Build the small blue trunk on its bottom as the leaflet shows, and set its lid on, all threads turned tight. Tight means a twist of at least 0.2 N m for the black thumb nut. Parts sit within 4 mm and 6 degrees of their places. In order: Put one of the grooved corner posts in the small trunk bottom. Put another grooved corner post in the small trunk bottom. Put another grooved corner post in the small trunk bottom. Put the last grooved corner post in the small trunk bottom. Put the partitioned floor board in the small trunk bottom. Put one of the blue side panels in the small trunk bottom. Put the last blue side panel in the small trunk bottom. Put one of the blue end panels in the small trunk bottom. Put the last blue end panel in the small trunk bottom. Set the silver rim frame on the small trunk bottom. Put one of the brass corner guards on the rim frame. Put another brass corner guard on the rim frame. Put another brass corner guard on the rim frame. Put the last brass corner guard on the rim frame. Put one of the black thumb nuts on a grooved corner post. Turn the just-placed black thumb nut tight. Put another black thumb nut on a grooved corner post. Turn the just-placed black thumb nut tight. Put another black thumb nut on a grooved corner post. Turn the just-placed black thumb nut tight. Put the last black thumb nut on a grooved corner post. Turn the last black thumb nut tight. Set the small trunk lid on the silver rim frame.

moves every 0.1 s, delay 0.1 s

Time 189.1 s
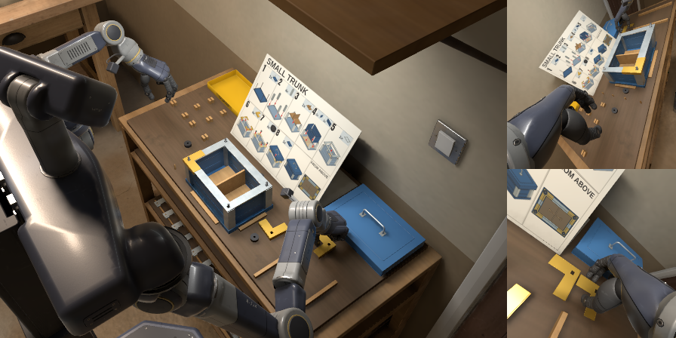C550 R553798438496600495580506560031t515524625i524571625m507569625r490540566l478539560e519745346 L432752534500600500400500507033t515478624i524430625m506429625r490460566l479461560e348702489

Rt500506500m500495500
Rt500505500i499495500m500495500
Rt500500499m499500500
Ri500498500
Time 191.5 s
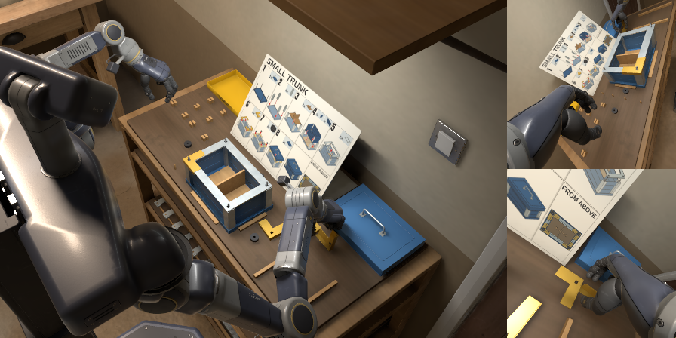C550 R548791446494600495580507559036t515521624i523572625m506572625r490540566l479539559e521742354 L432752534500600500400500507033t515478624i524430625m506429625r490460566l479461560e347702489

R488495520e504493521
R492497512500500501500
R497499504
hold
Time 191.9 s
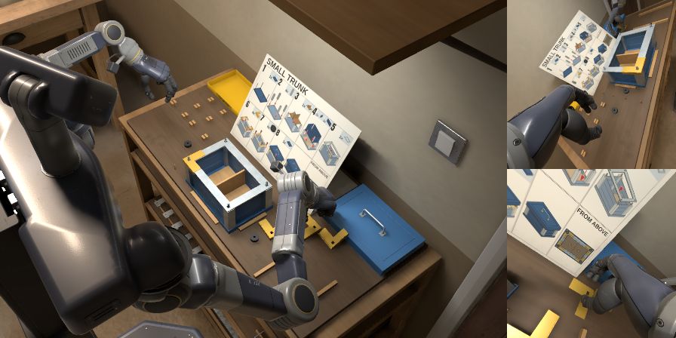C550 R545790452493600495581509559034t515522624i524571625m506571625r490540566l479539559e522740360 L432752534500600500400500507033t515478624i524430625m506429625r490460566l479461560e347702489

hold
R499499499
hold
R499501499
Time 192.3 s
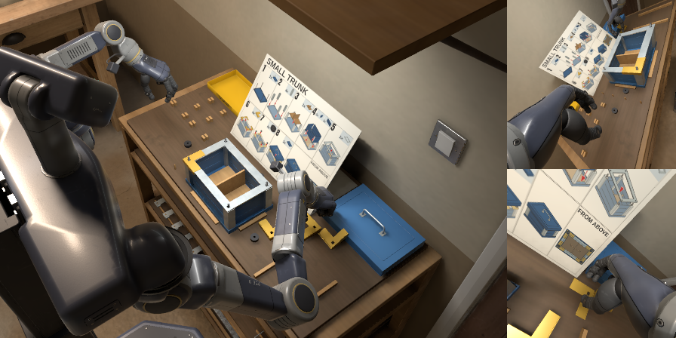C550 R544790453493600495580509559034t515522624i524571625m506571625r490540566l479539559e522740360 L432752534500600500400500507033t515478624i524430625m506429625r490460566l479461560e347702489

R500504498
R499508498
R499512498
R499513498
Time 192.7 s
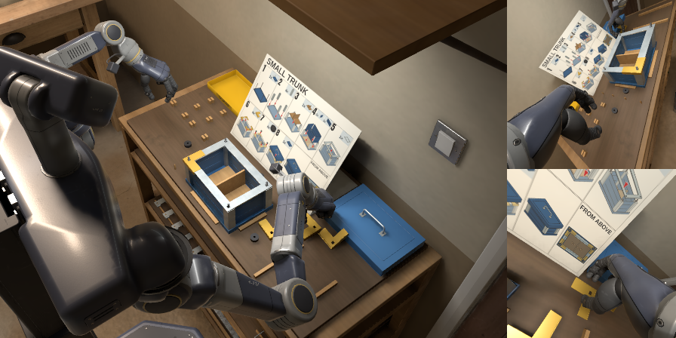C550 R544793452493600495580509559034t515522624i524571625m506571625r490540566l479539559e521741360 L432752534500600500400500507033t515478624i524430625m506429625r490460566l479461560e347702489

R499512498
R499510498m500503501
R500507499
R501506499t500501500i500498500
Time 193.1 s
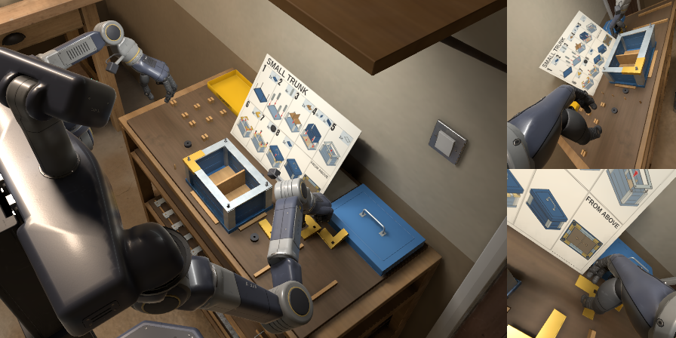C550 R544797452494600496581508559032t515522624i524571625m506567624r490540566l479539559e519743360 L431752534500600500400500507033t515478624i524430625m506429625r490460566l479461560e348702489

Rt500505500i500495500m500504502
Ri500495500
Rt500505500i500494500
Rt500504500i500499500
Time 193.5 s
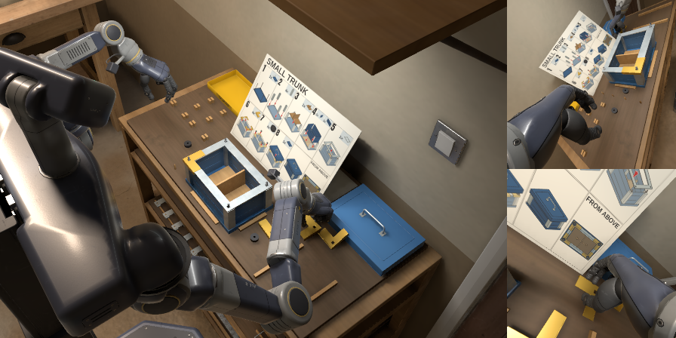C550 R544797452494600496581507559024t515527624i524566626m506565624r490540566l479539559e519744360 L432752534500600500400500507033t515478624i524430625m506429625r490460566l479461560e348702489

Rt500504500m501505501
Rt500502499i499498499m501501500
Rt500506499i499495499m500499500r500500498l500500499
Rt501510497i499493498m500497499r500500497l501500497
hold
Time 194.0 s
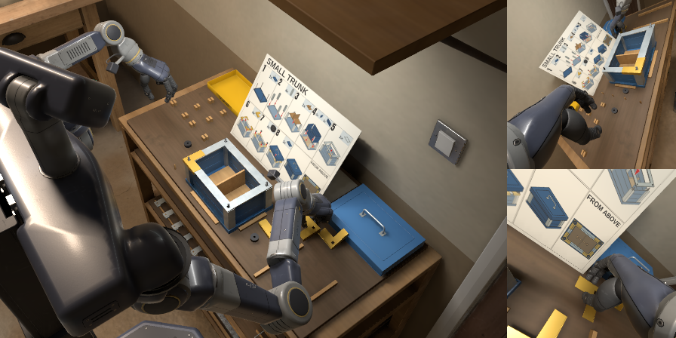C550 R544798452494600496581507559022t515528624i523565625m506564624r490540565l479539559e519744360 L432752534500600500400500507033t515478624i524430625m506429625r490460566l479461560e348702489

Rt501512497m500497499r500500497l501501497
R501499498r500500497l501500497
R501494498
R501488499t501510497r500500497l500500498
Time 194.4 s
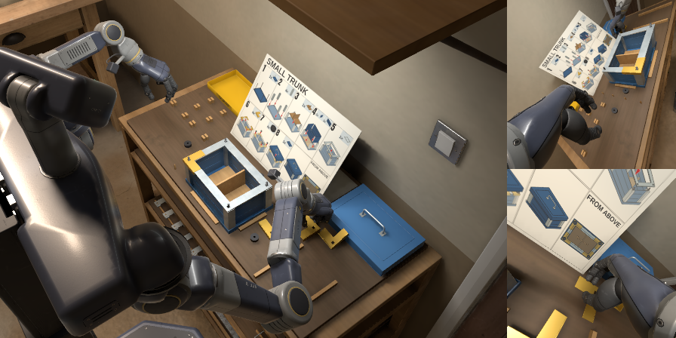C550 R544797452493600495581508559020t515529624i524564625m506564624r490540562l479540556e519743360 L432752534500600500400500507033t515478624i524430625m506429625r490460566l479461560e348702489

R500484499t500503499i500497500m500499500l500500498
R499487498t500503499i500498500r500501498l500501498
R499494498t500504499m500498499r500501498
Rl500501499
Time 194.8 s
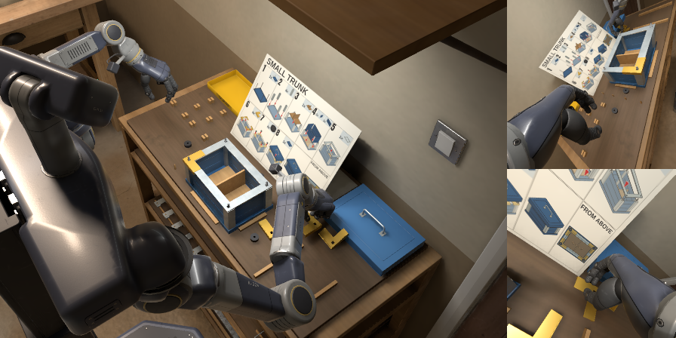C550 R544792452493600495581509559011t515535622i523560624m506563624r490540559l479540553e521742360 L432752534500600500400500507033t515478624i524430625m506429625r490460566l479461560e347702489

Rr500501498l500501499
hold
R498496500r500501499l500501499e502496501
R495492501501501499500r499501499e503495502
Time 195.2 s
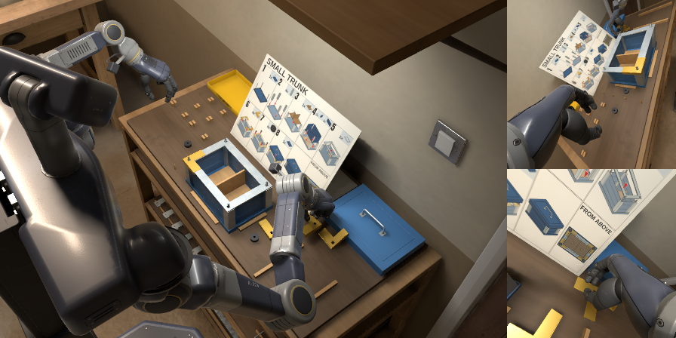C550 R544792452493600495581509559011t515535623i523560624m506563624r490541557l478541552e521741360 L432752534500600500400500507033t515478624i524430625m506429625r490460566l479461560e347701489

R489483504
R483473508r499501499
R478464512501501499500
R474459514502501499500
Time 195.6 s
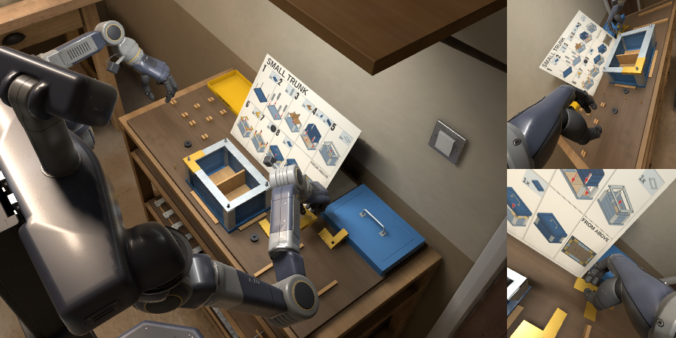C550 R538783455494600496581507558011t515535623i523560624m506563624r490542556l478542551e522738364 L432752534500600500400500507033t515478624i524430625m506429625r490460566l479461560e347702489

R472458514502501499500r500501500e505484522
R471460514502501499500e504482525
R469470516502501499500e499487527
R467483518502501499500e494492528
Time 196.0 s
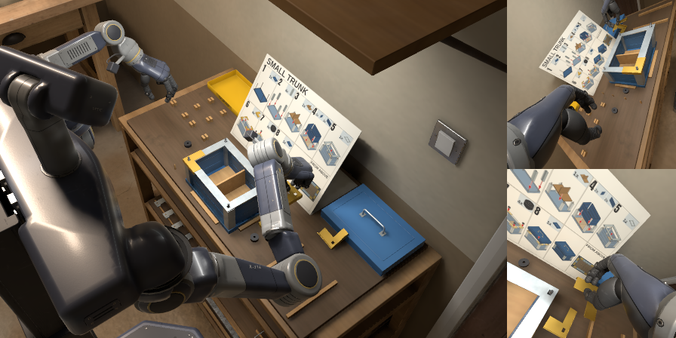C550 R526765463496600500582504556011t515535623i523560624m506563624r490543556l478542551e523732374 L432752534500600500400500507033t515478624i524430625m506429625r490460566l479461560e347702489

R468496518502502499500e490498525
R470507516502502499500e488502522
R477510511502501499500
R486506506
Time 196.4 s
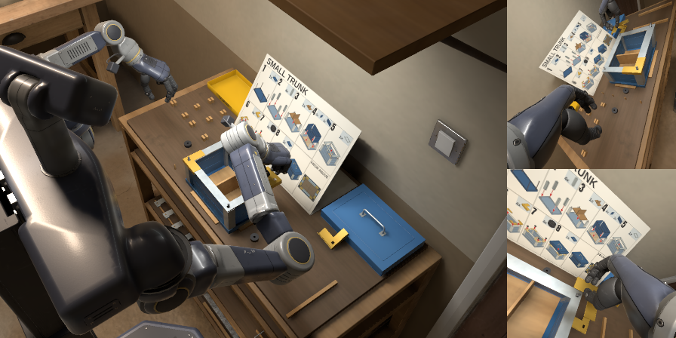C550 R512765471498600502584501555011t515535623i523560624m506563624r490543556l478542551e519732384 L432752534500600500400500507033t515478624i524430625m506429625r490460566l479461560e347702489

R494503502
hold
hold
hold
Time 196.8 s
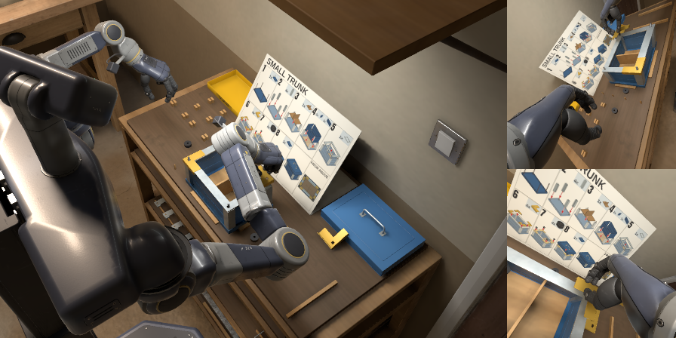C550 R510766472498600503584500554011t515535623i523560624m506563624r490543556l478542551e518733385 L432752534500600500400500507033t515478624i524430625m506429625r490460566l479461560e347701489

hold
R499500498501500499500
R499501498
R500503498
R500505498500501499500
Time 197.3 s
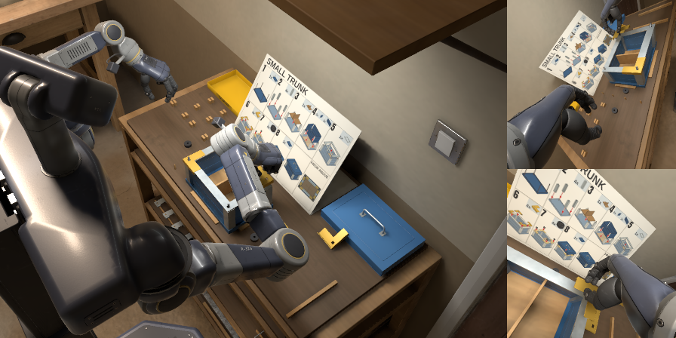C550 R510767472499600504584499554011t515535623i523560624m506563624r490543556l478542551e518733384 L432752534500600500400500507033t515478624i524430625m506429625r490460566l479461560e347702489

R500507498
R499508499
R500508499
R500508498
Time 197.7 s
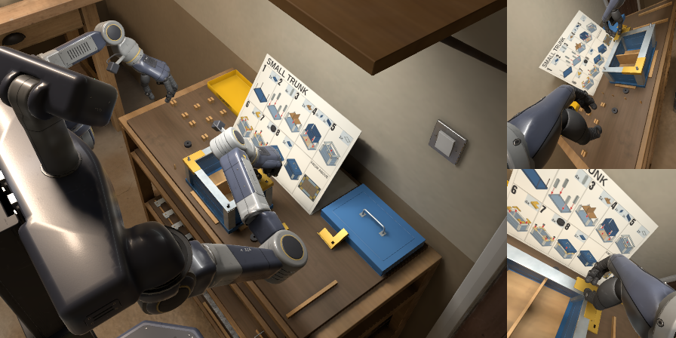C550 R510770472500600504584498554011t515535623i523560624m506563624r490543556l478542551e517735384 L432752534500600500400500507033t515478624i524430625m506429625r490460566l479461560e347702489

R500507498
R500504499i500498500
R500501499t501505499i500497500m500496500
hold
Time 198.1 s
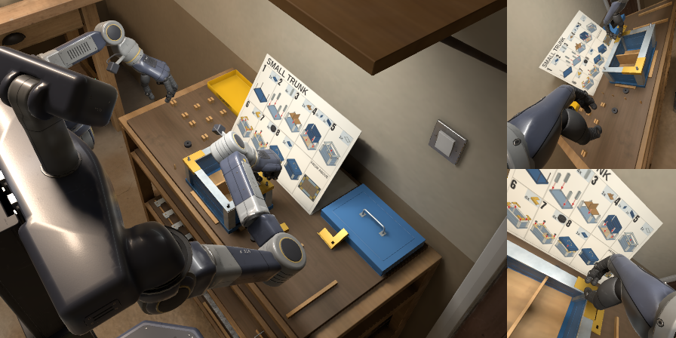C550 R510773472500600504584498554006t516538622i523558624m506561623r490543556l478542551e517736383 L432752534500600500400500507033t515478624i524430625m506429625r490460566l479461560e347702489

Rt500502500m500498500
Rt500503500i500498500m500497500
Ri500498500
Ri500497500
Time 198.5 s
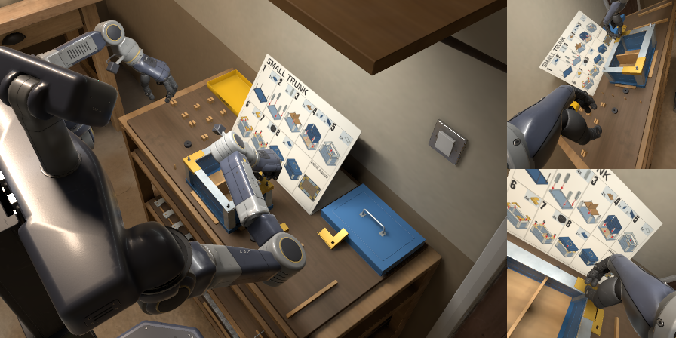C550 R510773472500600504584498554000t516542622i523556624m506558624r490543556l478542551e517736383 L432752534500600500400500507033t515478624i524430625m506429625r490460566l479461560e347702489

R499501498t500502499i500497499m500498499
R500499499t500503499m500498499
hold
Ri499498500m500499500
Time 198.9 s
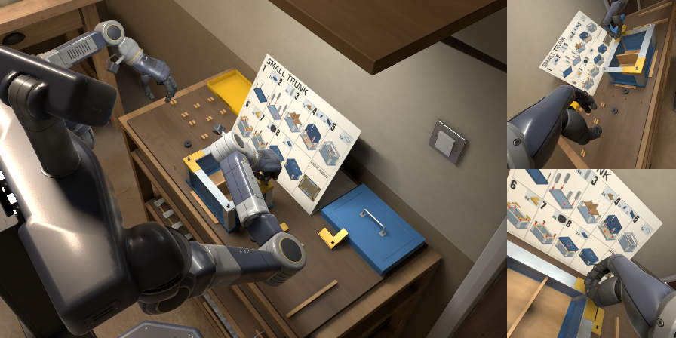C550 R510773472500600504584498554000t516543621i523553624m506556623r490543556l478542551e517736383 L432752534500600500400500507033t515478624i524430625m506429625r490460566l479461560e347702489

hold
Rt499496503i500500501m500500502r500497510l501497509
Ri501499501m500499502
R500500498i501498501
